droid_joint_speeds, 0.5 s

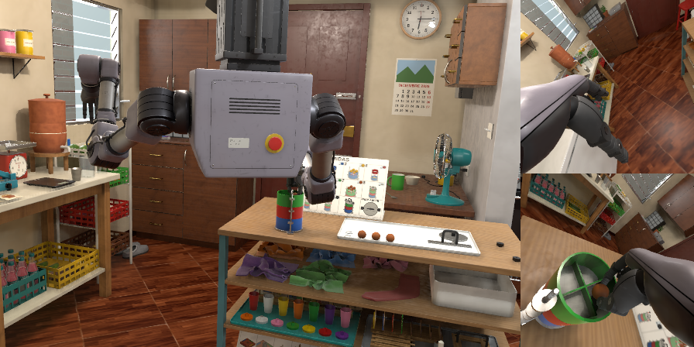R joints 36 14 77 25 -74 -30, 668 -352 930, 11 -10 -99, 91 42 6, 11, tips 15 28 124, 22 63 125, 5 44 67, -12 41 59, -27 38 54. L joints 57 26 95 27 -115 3, 592 425 1214, 0 0 -100, -100 0 0, 96, tips 15 12 123, 26 -105 124, 5 -106 125, -16 -106 122, -40 -102 103. Torso joints 789. Base. Camera -1181 236 1357, 96 -22 -18, -22 -97 4

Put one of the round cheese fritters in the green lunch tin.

[0.00, 0.00, -0.01, 0.00, 0.01, 0.00, 0.91, 0.001, -0.012, 0.004, 0.002, 0.009, 0.003, 0.000, 0.000, 0.000, 0.000, 0.000, 0.000, 0.000, 0.000, 0.000, 0.00, 0.00, 0.00, 0.00, 0.00, 0.00, 0.00, 0.000, 0.000, 0.000, 0.000, 0.000, 0.000, 0.000, 0.000, 0.000, 0.000, 0.000, 0.000, 0.000, 0.000, 0.000, 0.000, 0.000, 0.000, 0.000]
